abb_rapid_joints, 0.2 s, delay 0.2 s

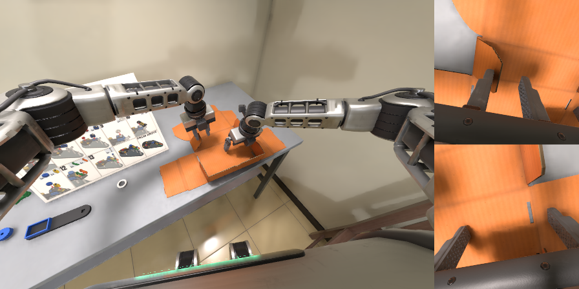R joints 73 40 -99 98 62 -62 49, 478 -154 17, 26 8 -96, 29 -96 0, 110. L joints 81 9 -98 69 83 -71 79, 510 -7 64, 8 -8 -99, 29 -95 10, 37. Torso joints 428. Base. Head -8 52. Camera 110 -11 494, 62 -9 -78, -14 -99 0
T_ROB_R: MoveAbsJ [72.9,40.3,-98.8,97.8,61.6,-61.6,48.8], vmax, fine, tool0;
T_ROB_R: g_MoveTo 110.0;
T_ROB_L: MoveAbsJ [81.0,8.6,-98.4,68.6,83.3,-71.5,78.8], vmax, fine, tool0;
T_ROB_L: g_MoveTo 36.5;
Set_torso [427.5];
Set_base [0.0,0.0,0.0];
Set_head [-8.0,51.7];

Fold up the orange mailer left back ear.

T_ROB_R: MoveAbsJ [71.4,39.4,-99.6,95.2,61.3,-60.0,47.8], vmax, fine, tool0;
T_ROB_L: MoveAbsJ [76.5,7.8,-100.9,68.9,74.5,-62.3,83.8], vmax, fine, tool0;
T_ROB_L: g_MoveTo 36.2;
Set_torso [425.9];
Set_base [-0.1,0.3,0.1];
